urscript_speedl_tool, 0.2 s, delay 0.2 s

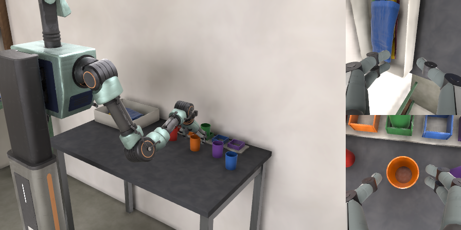R 102 777 1576, 24 85 47, 89 0 -46, 76, tips 0 -47 146, 12 46 147, -12 46 146. L -411 677 1848, 34 86 37, -52 50 -69, 46, tips 0 32 145, 12 -31 146, -12 -31 147. Base. Camera 844, 0 38 92, 100 1 0

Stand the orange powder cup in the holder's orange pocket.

speedl(in_tool([0.001, 0.000, 0.013, 0.00, 0.00, 0.00]), a=5) # right
rq_move(101) # right
set_thumb([0.000, 0.000, 0.000]) # right
set_index([0.000, 0.000, 0.000]) # right
set_middle([0.000, 0.000, 0.000]) # right
speedl(in_tool([0.000, 0.000, 0.000, 0.00, 0.00, 0.00]), a=5) # left
rq_move(163) # left
set_thumb([0.000, 0.000, 0.000]) # left
set_index([0.000, 0.000, 0.000]) # left
set_middle([0.000, 0.000, 0.000]) # left
set_base([0.000, 0.000, 0.00])
